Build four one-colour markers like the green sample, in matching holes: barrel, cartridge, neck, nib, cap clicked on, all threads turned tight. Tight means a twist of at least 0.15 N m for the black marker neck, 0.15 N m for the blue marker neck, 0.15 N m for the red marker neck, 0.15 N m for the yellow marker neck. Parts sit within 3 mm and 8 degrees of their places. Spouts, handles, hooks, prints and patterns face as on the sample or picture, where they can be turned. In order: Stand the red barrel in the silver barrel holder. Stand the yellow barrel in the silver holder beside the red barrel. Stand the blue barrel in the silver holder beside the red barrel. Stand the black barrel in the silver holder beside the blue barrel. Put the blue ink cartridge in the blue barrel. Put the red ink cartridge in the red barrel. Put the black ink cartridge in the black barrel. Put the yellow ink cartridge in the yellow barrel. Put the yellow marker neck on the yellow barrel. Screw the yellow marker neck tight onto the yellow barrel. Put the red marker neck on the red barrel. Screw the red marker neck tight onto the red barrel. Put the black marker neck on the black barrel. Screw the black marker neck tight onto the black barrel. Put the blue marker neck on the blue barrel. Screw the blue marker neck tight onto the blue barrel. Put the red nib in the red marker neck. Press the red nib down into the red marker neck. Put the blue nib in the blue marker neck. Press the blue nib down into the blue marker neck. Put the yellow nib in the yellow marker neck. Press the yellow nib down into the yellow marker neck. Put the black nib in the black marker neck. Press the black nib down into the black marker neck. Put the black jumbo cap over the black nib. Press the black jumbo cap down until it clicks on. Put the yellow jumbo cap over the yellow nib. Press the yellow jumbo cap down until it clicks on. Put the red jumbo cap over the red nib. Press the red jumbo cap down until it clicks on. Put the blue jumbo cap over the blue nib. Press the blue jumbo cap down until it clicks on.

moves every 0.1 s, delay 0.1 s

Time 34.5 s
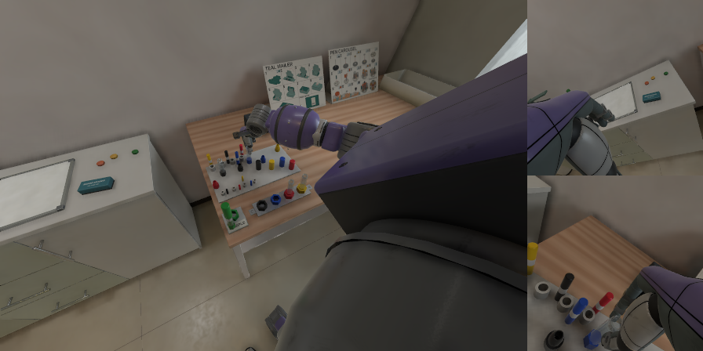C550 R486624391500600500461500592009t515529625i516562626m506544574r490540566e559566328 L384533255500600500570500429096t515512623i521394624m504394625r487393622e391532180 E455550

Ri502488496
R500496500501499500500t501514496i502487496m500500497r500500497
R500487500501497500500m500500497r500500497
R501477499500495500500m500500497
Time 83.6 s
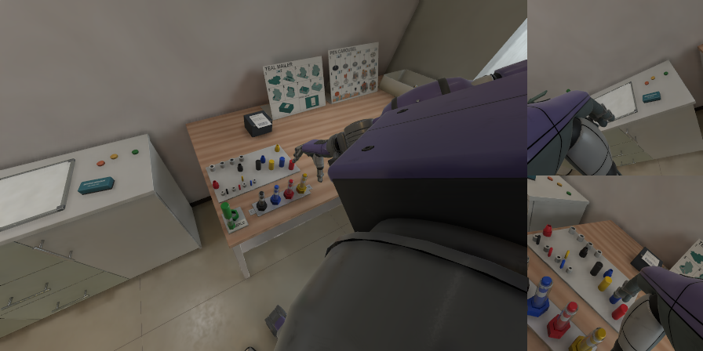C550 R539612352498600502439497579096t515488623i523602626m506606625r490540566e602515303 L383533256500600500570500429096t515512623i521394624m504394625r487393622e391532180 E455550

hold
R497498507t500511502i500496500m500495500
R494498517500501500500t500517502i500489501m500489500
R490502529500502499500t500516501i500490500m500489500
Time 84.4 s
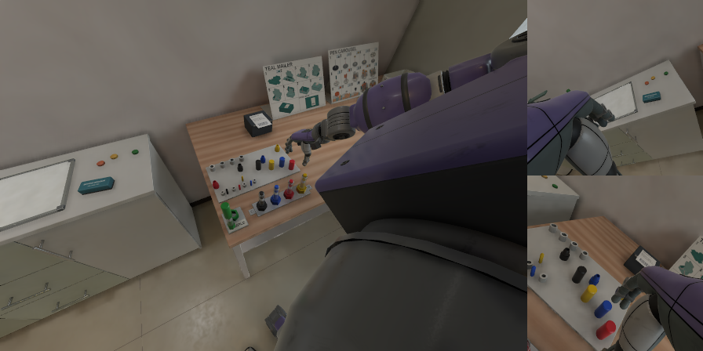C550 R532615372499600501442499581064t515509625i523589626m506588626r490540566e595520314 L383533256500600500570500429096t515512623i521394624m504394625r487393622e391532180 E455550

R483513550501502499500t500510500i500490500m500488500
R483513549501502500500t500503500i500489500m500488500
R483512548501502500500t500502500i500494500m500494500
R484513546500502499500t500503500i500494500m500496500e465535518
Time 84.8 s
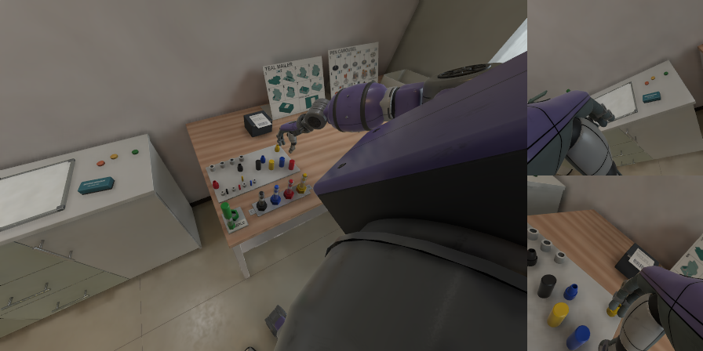C550 R525622393499600500444499583039t515520625i523575626m506573626r490540566e585537323 L383533256500600500570500429096t515512623i521394624m504394625r487393622e391532180 E455550

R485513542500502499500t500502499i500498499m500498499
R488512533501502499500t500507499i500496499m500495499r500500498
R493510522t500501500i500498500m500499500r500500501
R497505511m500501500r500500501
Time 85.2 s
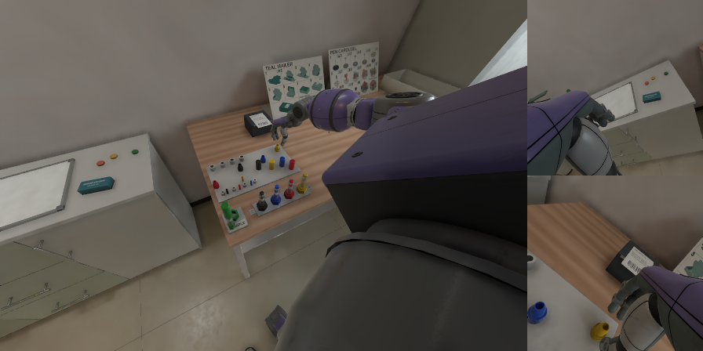C550 R520626408500600499446501584033t515523624i523571625m506570625r490540566e571551330 L384533255500600500570500429096t515512623i521394624m504394625r487393622e391532180 E455550

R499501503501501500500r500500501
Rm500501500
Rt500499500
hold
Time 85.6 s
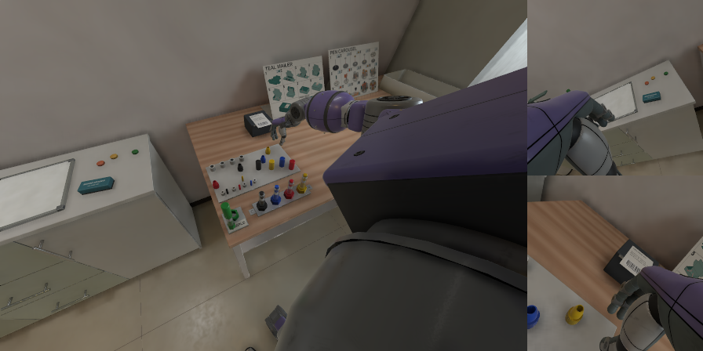C550 R519628410500600500447500585032t515523624i523570626m506571625r490540566e567553331 L384533255500600500570500429096t515512623i521394624m504394625r487393622e391532180 E455550

R499499500
R496495499
R490492496500499500500
R481494492
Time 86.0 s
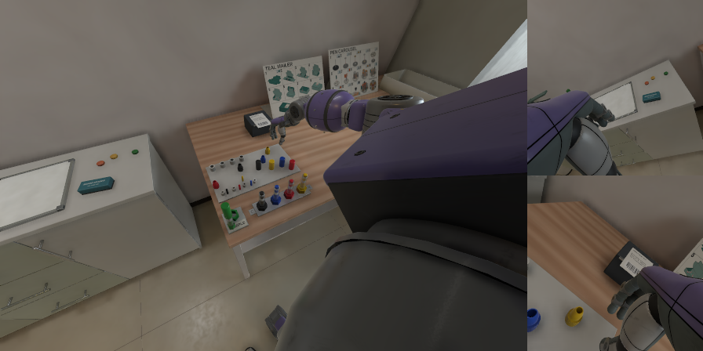C550 R518626410500600500447500585033t515523624i523570626m506571625r490540566e567552331 L384533255500600500570500429096t515512623i521394624m504394625r487393622e391532180 E455550

R474500490500499500500
R477505492
R484507494
R492505497
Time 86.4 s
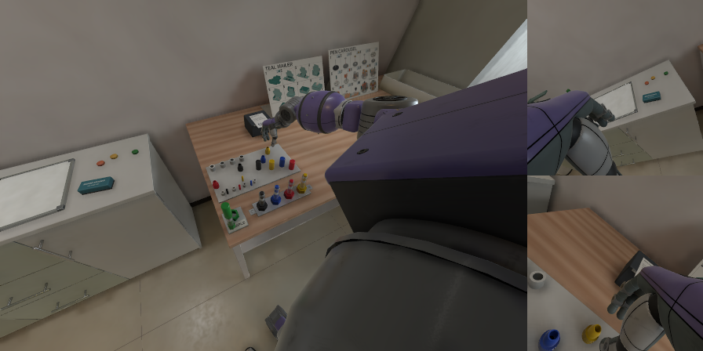C550 R508627406500600500446500584033t515523624i523570626m506571625r490540566e566553331 L384533255500600500570500429096t515512623i521394624m504394625r487393622e391532180 E455550

hold
hold
hold
R500509500
R500518499500499499500
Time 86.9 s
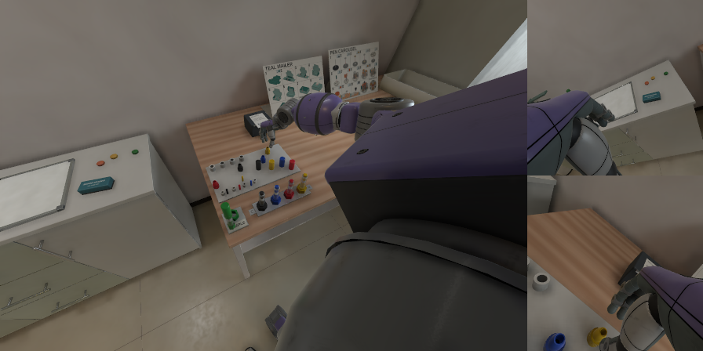C550 R507628406500600500446500584033t515523624i523570626m506571625r490540566e564554331 L384533255500600500570500429096t515512623i521394624m504394625r487393622e391532180 E455550

R500523499
R501521500
R500517500
R500511500
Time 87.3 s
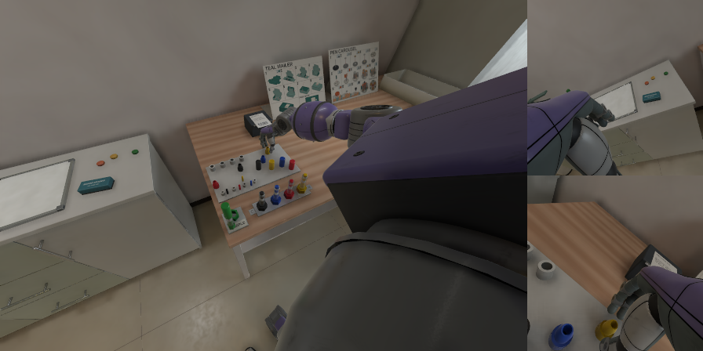C550 R507636406501600500445501584033t515523624i523570626m506571625r490540566e561558331 L384533255500600500570500429096t515512623i521394624m504394625r487393622e391532180 E455550

R500506500
hold
hold
Rt500503500i500497500m500498500
Rt500505500i500495500m500495500
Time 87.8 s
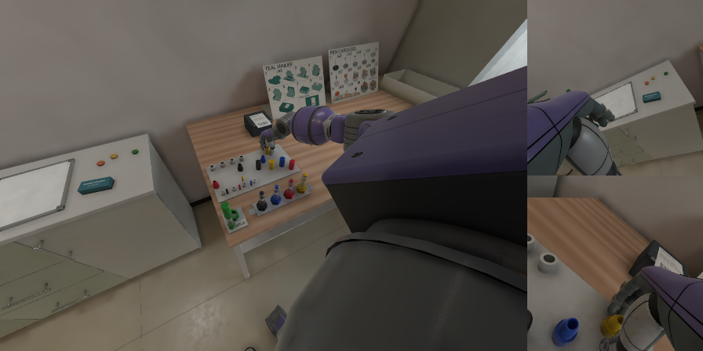C550 R507640406501600500445501584033t515523624i523570626m506571625r490540566e559560331 L384533255500600500570500429096t515512623i521394624m504394625r487393622e391532180 E455550

Rt500505500i500494500
Rt500505500i500494500m500495500
Rt500504500i500494500m500495500
Rt500504500i500494500m500495500
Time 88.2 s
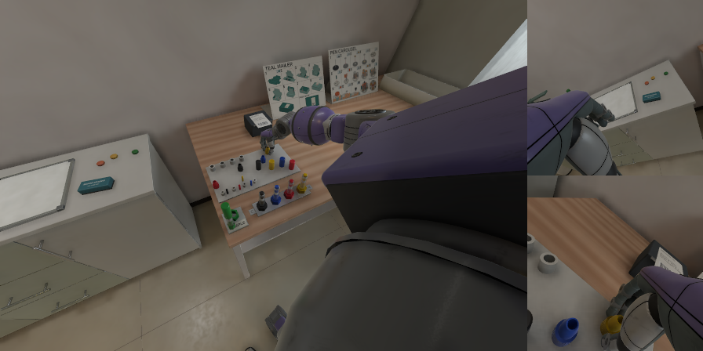C550 R507640406501600500445501584021t515528625i524564626m506565625r490540566e559560331 L384533255500600500570500429096t515512623i521394624m504394625r487393622e391532180 E455550

Rt500499500i500499500m500495500
R500501500t500503499i500497499m500499500
Rt501511497i499495498m500498498r500500499
Rt502519494i499491497m500495497r500500497
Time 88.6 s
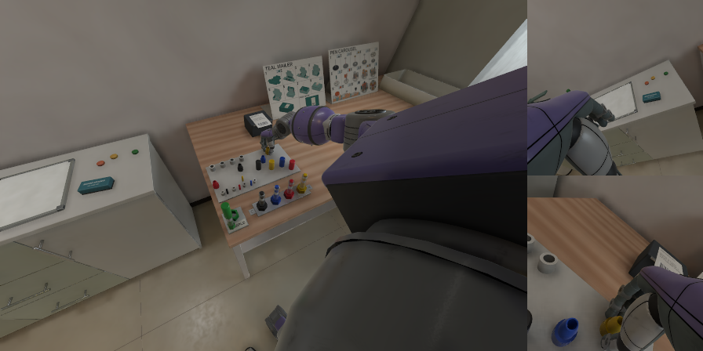C550 R507640406501600500445501584019t515528625i524561626m506562625r490540566e559560331 L384533255500600500570500429096t515512623i521394624m504394625r487393622e391532180 E455550

R500499500t502517496i499492498
R501492499t502515496r500500497
R502484496499498500500i498491497r500500497
R508477487498497499500
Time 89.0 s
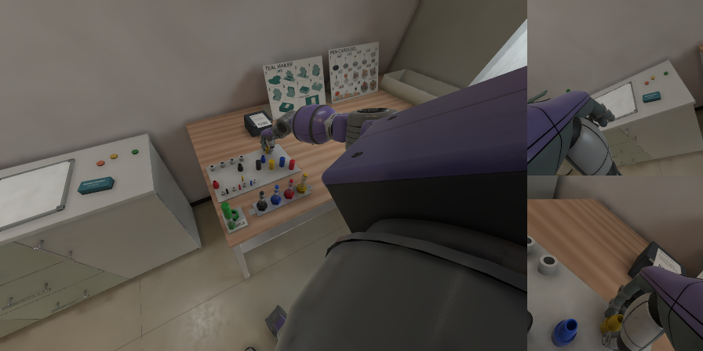C550 R507637405501600500445501584016t515530624i525561626m506562625r490540563e560559331 L384533255500600500570500429096t515512623i521394624m504394625r487393622e391532180 E455550

R514473477497497498500r500500497
R520475468497496498500t502516495m499493497r500500497
R523478462497496498500t502518494i498490496
R524481459496496498500t502520493i498489496m500492496r500501497
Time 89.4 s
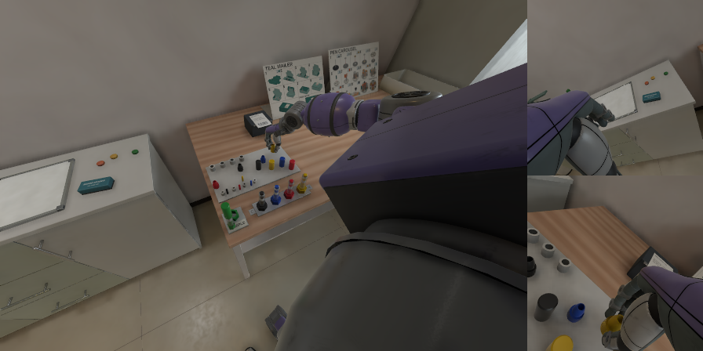C550 R514627394504600497441505580016t515530624i524561626m506562625r490541559e573550329 L384533255500600500570500429096t515512623i521394624m504394625r487393622e391532180 E455550

R524482459496496498500m500492497
R524483458496496498500
R524484458496496498500r500501499
R525484458496496498500
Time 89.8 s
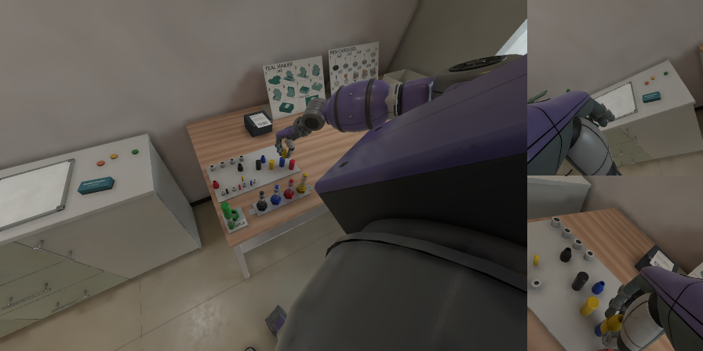C550 R524619376507599493436510576016t515531624i524561625m506562625r490542557e587534322 L384533255500600500570500429096t515512623i521394624m504394625r487393622e391532180 E455550

R525484459496496497500e518465480
R523488461497496497500e515470480
R522493463497497498500e512474481
R515501474497497498500
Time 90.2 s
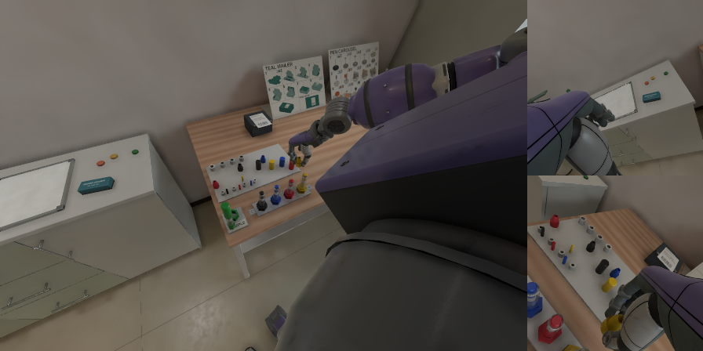C550 R535613359511599489432516572016t515531624i524561625m506562625r490542556e595519314 L384533255500600500570500429096t515512623i521394624m504394625r487393622e391532180 E455550

R509507484
R504507493498499499500
hold
hold
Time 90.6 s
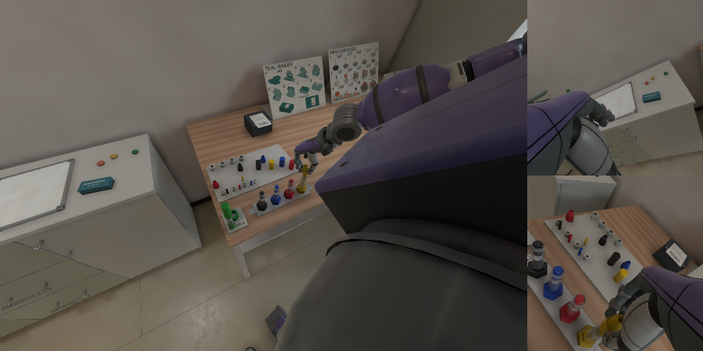C550 R538614352514598487431519570016t515531624i524561625m506562625r490542556e597515310 L384533255500600500570500429096t515512623i521394624m504394625r487393622e391532180 E455550

hold
R500501500500500501500
R500504500
R500505499500501501500
R500504499
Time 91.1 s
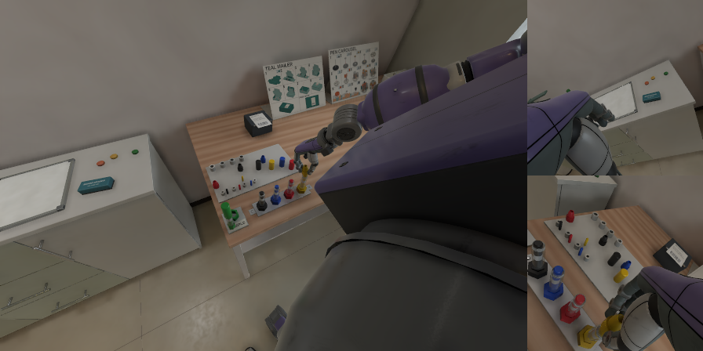C550 R538615352513598487431518570016t515531624i524561625m506562625r490542556e597515311 L384533255500600500570500429096t515512623i521394624m504394625r487393622e391532180 E455550

R501502499500500501500t503519494i497488496m500491496r499501500
R502502498
R502501498
R502502499503500502500
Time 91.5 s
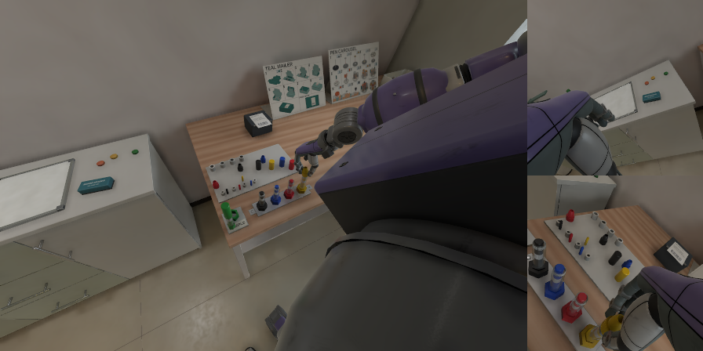C550 R539616352511598487431518570016t515531624i524562626m506562625r489543556e597515311 L384533255500600500570500429096t515512623i521394624m504394625r487393622e391532180 E455550

R502502499506500505500
R502502498508500507500
R501502498508500507500
R500502498505500505500
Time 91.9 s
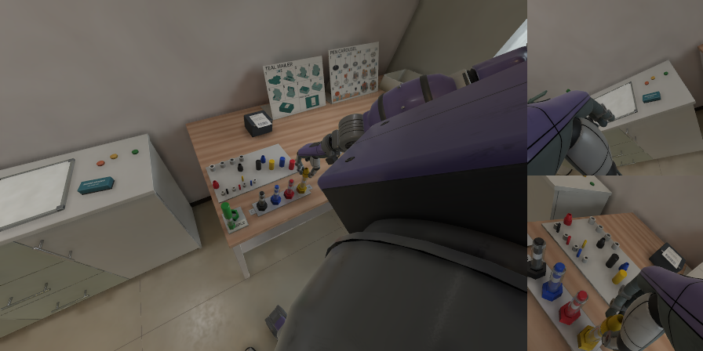C550 R539617352505600494430508571016t515531624i523562626m506562624r489543556e599516308 L384533255500600500570500429096t515512623i521394624m504394625r487393622e391532180 E455550

R499502499503499503500
R500502500
R500501500500500500500
hold
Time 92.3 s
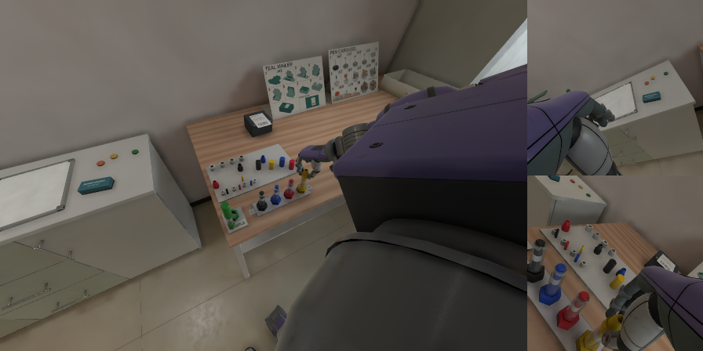C550 R539618351500600500429500571016t515531624i523562626m506562624r489543556e602519305 L384533255500600500570500429096t515512623i521394624m504394625r487393622e391532180 E455550

R500500500
hold
R500500500500501500500t502523492i498486495m499490496
R500500500500504500500t503530488i498482493m499487494
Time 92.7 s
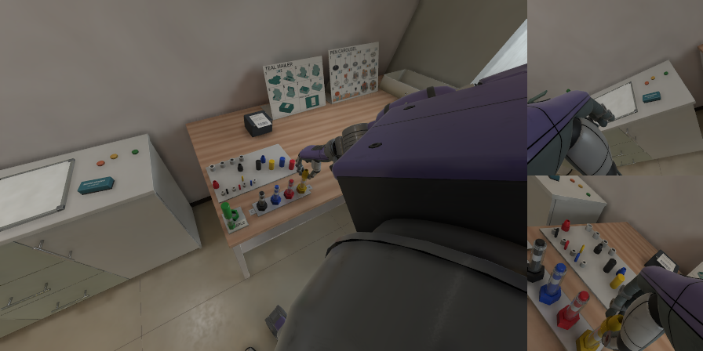C550 R539618351500600500430500571016t515531624i523562626m506562624r489543556e602519305 L384533255500600500570500429096t515512623i521394624m504394625r487393622e391532180 E455550

R501500501500508500500t503531487m499486494
R500500501500513500500t504531487i497482493m500486494
R500500500500519500500
R500500500500531500500
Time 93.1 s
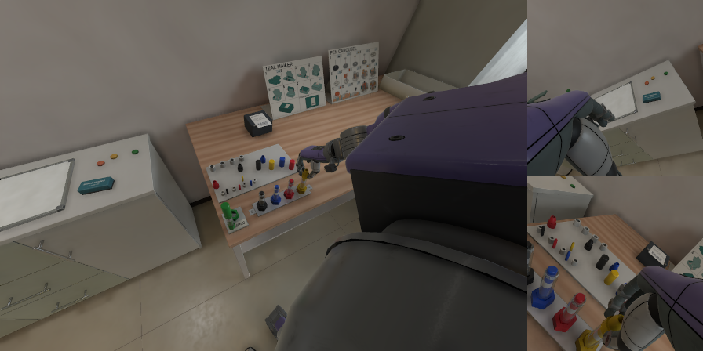C550 R539618351500600499442500581015t514531624i525560625m506561625r489543556e603521304 L384533255500600500570500429096t515512623i521394624m504394625r487393622e391532180 E455550

R500500500500543500500
R499500500500549500500
R499500501500549499500
R500500500500550499500
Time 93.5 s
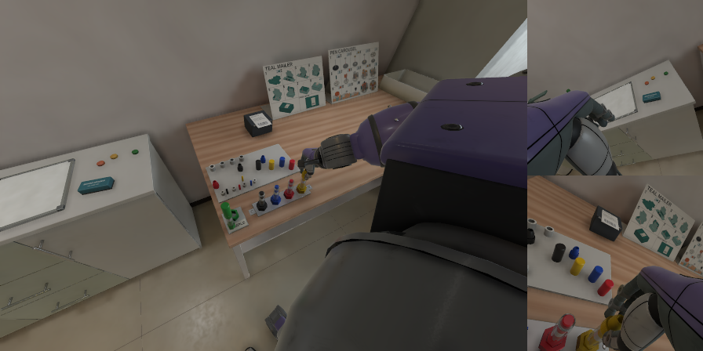C550 R539618352499600500503500600015t514531624i525560625m506562625r489543556e601528307 L384533255500600500570500429096t515512623i521394624m504394625r487393622e391532180 E455550

R500500500500551499500
R499500500500550499500
R499500500499549499500
R499500500499549499500
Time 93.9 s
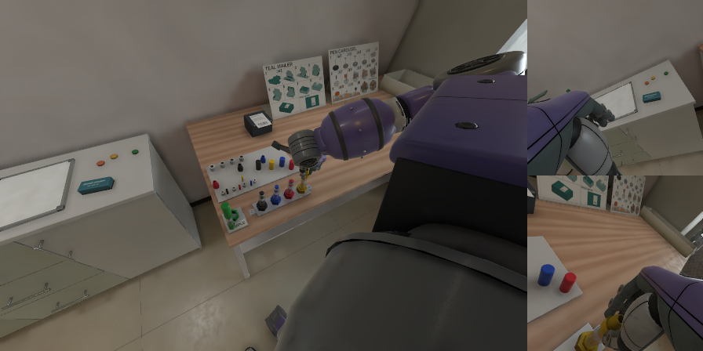C550 R539618352500600501571500570015t514531624i525560625m506562625r489543556e588534322 L384533255500600500570500429096t515512623i521394624m504394625r487393622e391532180 E455550

R499501499499548500500e471503519
R499501499500538500500
R499500500500527500500
R500501499499514500500
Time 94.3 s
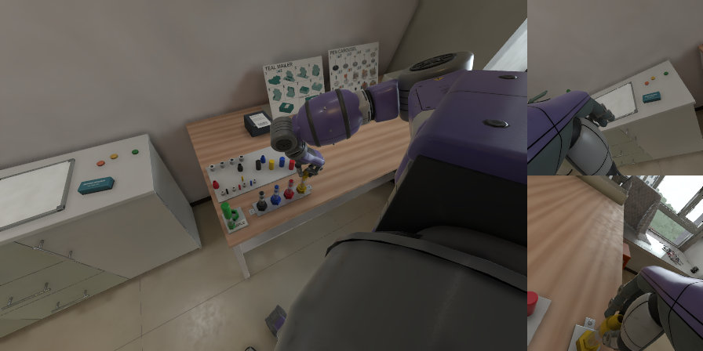C550 R539618352500600501599500514015t514531624i525560625m506562625r489543556e577536329 L384533256500600500570500429096t515512623i521394624m504394625r487393622e391532180 E455550

R500500500499504500500
R500500500
Rt506531487i496482493
Rt504524491i497486495m499489495
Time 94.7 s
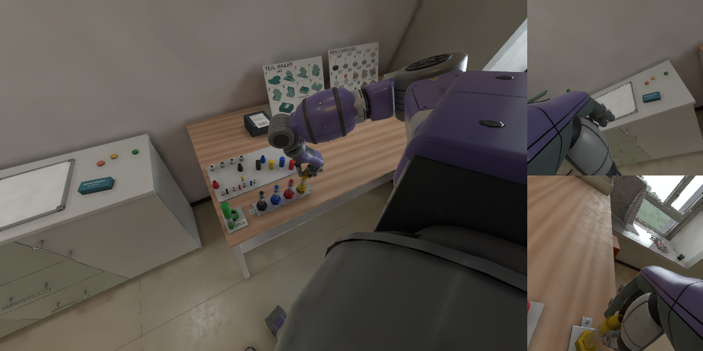C550 R539618352500600500600500506015t514531624i525560625m506562625r489543556e575536330 L384533256500600500570500429096t515512623i521394624m504394625r487393622e391532180 E455550

R500500500500499500500t501508498i499495499m500496499
R500500500500498500500t499500500i500501500m500501500
R500500500500495500500t499499500i500501500m500501500
R500500500500489500500t500499500i500502500m500502500
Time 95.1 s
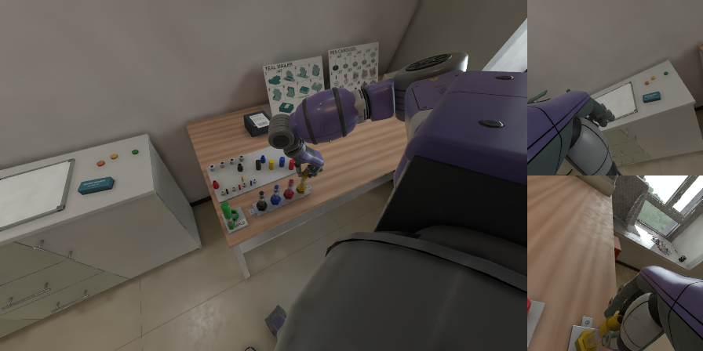C550 R539618352500600500600500508017t515530625i525561626m506562625r489543556e575536330 L384533256500600500570500429096t515512623i521394624m504394625r487393622e391532180 E455550

R500500500500473500500t500498500i500502500m500502500
R500500500500456500500t500495500i500506500m500506500r500499501
R500500500500449500500i499506500m500506500r500499505
R500500500500447501500t501497500m500504500r501497507
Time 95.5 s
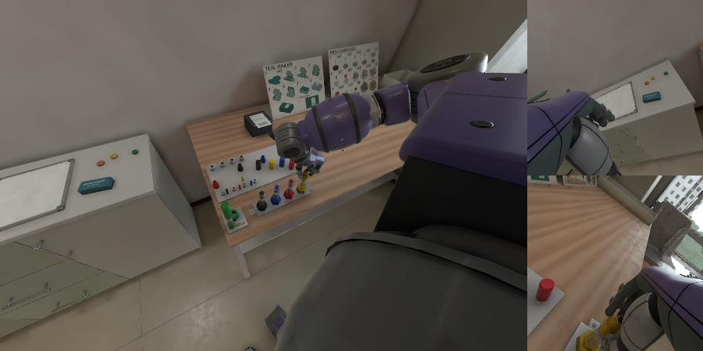C550 R539619352500600500584500555026t514526625i525566626m506567625r489543557e580535327 L384533256500600500570500429096t515512623i521394624m504394625r487393622e391532180 E455550

R500500500500448501500r501498507
R500500500500448501500r500499505e537489466
R500500500500447501500r500500503
R500500499501448501500
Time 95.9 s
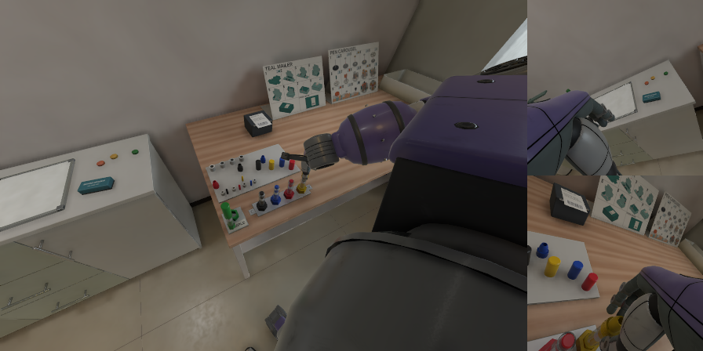C550 R539619352500600499519501598031t515524625i524569626m506570625r490540565e595531315 L384533256500600500570500429096t515512623i521394624m504394625r487393622e391532180 E455550

R501500499501448501500
R501500500500451500500
R501500501500464501500
R500499502500479501500e500491499
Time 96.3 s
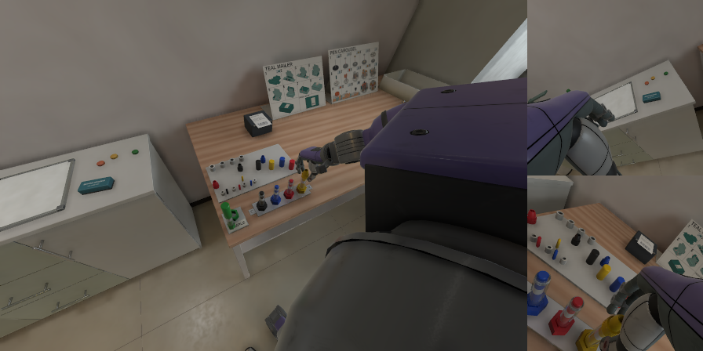C550 R539619351501600500447500585031t515524625i524569626m506570625r490540566e603524304 L384533255500600500570500429096t515512623i521394624m504394625r487393622e391532180 E455550

R500499501500486501500
R501500500499487500500
R501500500499487500500
R500500501500487500500
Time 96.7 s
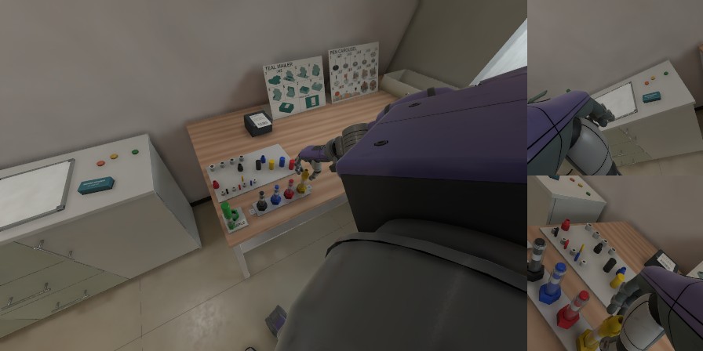C550 R539618351501600500428501570031t515524625i524569626m506570625r490540566e602519305 L384533255500600500570500429096t515512623i521394624m504394625r487393622e391532180 E455550

R500500501500486500500
R500500500500487500500
R500501500500487500500
R500501500500487500500
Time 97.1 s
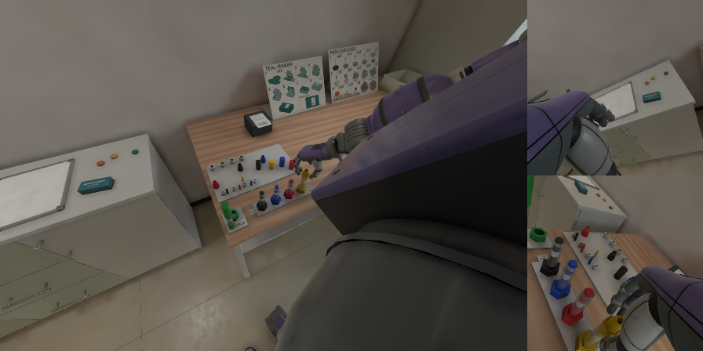C550 R539618352500600500416500554031t515524625i524569626m506570625r490540566e596512311 L384533255500600500570500429096t515512623i521394624m504394625r487393622e391532180 E455550

R500501500500487500500
R500500500500487500500
R501500499499488500500e489497509
R501501499499488500500
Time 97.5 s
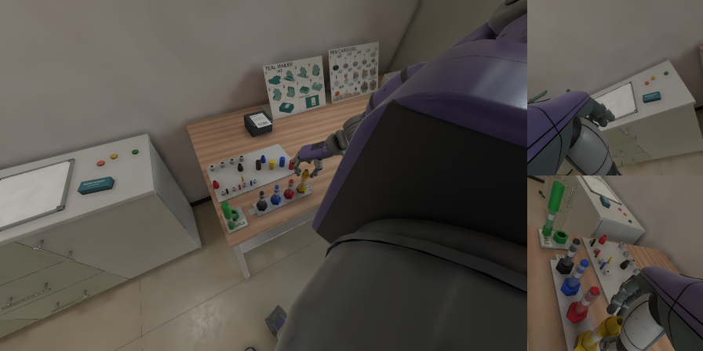C550 R539618352500600500407500536031t515524625i524569626m506570625r490540566e588507318 L384533255500600500570500429096t515512623i521394624m504394625r487393622e391532180 E455550

R500501500500487500500
R500501500500481500500
R499500500500466500500e485505513
R500500500500453500500
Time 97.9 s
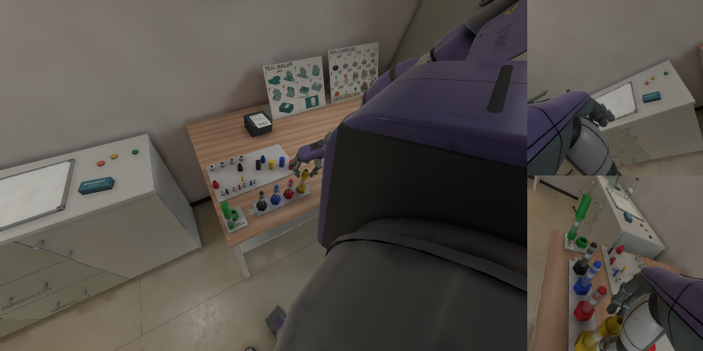C550 R539619352500600500400500509031t515524625i524569626m506570625r490540566e583507321 L383533256500600500570500429096t515512623i521394624m504394625r487393622e391532180 E455550

R501500500500448500500
R501500500500448500500
R501500499500448499500e474514518 Le500501500
R501500500500448499500
